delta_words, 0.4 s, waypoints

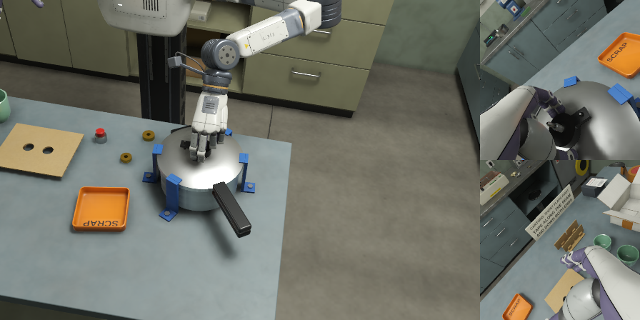R -449 622 1005, 50 58 -65, -87 33 -37, 96, tips 15 -12 123, 21 106 124, 4 106 125, -13 107 122, -28 104 102. L -13 841 845, 0 100 0, 14 0 99, 57, tips 15 -11 125, 24 -82 125, 6 -83 125, -10 -40 66, -21 -39 60. Camera 1777, 7 72 69, 100 -9 0

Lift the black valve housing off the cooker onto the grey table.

R right 0 L right 0 close 16t500494500i500509500m500509500r500500500l501500499
